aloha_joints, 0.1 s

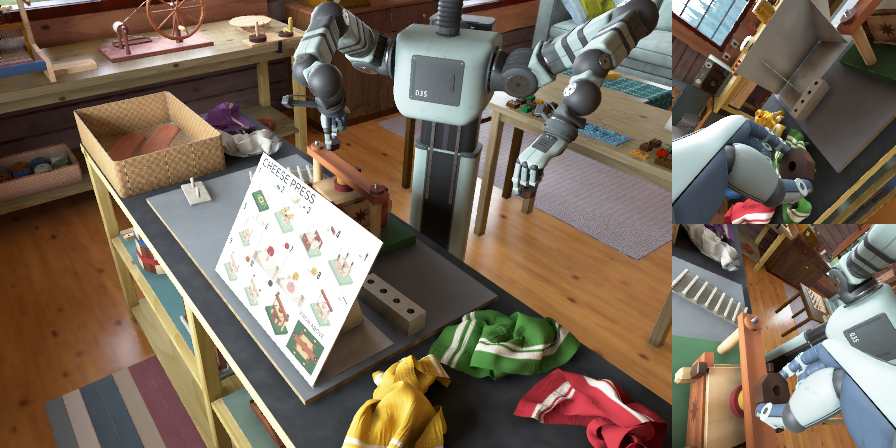R joints 124 3 21 57 -42 -113 -129, 494 -136 1085, 1 0 -100, -99 -17 -1, 21, tips 12 14 104, 12 58 105, 5 38 53, -9 35 47. L joints 161 50 14 106 27 -24 -66, 506 309 1071, 0 0 -100, -86 51 -1, 21, tips 12 -15 105, 14 -58 105, 5 -38 53, -8 -36 47. Torso joints 737. Base. Camera 1563 380 1633, -75 -36 -55, -43 90 0
[2.815, 0.869, 0.240, 1.858, 0.470, -0.411, -1.147, 0.26, 0.012, -0.015, 0.105, 0.014, -0.058, 0.105, 0.005, -0.038, 0.053, -0.008, -0.036, 0.047, 2.170, 0.053, 0.358, 0.994, -0.736, -1.973, -2.251, 0.26, 0.012, 0.014, 0.104, 0.012, 0.058, 0.105, 0.005, 0.038, 0.053, -0.009, 0.035, 0.047, 0.737, 0.000, 0.000, 0.000]

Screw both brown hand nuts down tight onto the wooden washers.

[2.813, 0.869, 0.240, 1.855, 0.469, -0.413, -1.148, 0.07, 0.015, -0.038, 0.099, 0.016, -0.036, 0.097, 0.005, -0.037, 0.053, -0.008, -0.036, 0.047, 2.168, 0.052, 0.360, 0.990, -0.734, -1.974, -2.252, 0.06, 0.015, 0.038, 0.098, 0.016, 0.035, 0.097, 0.005, 0.038, 0.053, -0.009, 0.036, 0.047, 0.737, 0.000, 0.013, -0.044]
